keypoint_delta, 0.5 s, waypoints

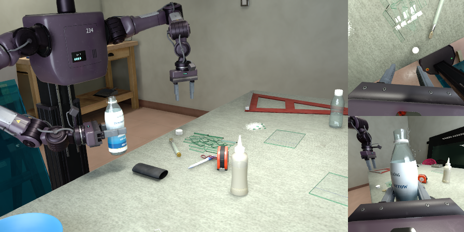R -200 398 1095, 95 -1 32, 32 0 -95, 48. L 26 396 1448, 0 100 0, -95 0 -31, 56. Camera 552, -2 32 95, 100 5 0

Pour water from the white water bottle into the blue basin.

R550515593480501524494502540 L500500500
